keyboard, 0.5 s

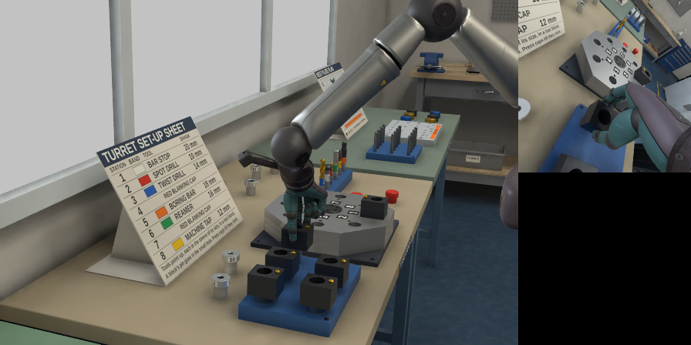R 91 490 1279, 0 100 0, 34 0 94, 42, tips 15 18 124, 23 75 125, 6 75 125, -10 40 59, -21 40 54. Base. Camera 590, 1 27 96, 100 -2 0

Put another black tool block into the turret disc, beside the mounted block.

> d28 r37 w28 q27 x15 ring -1 2 -2 little 0 1 -2
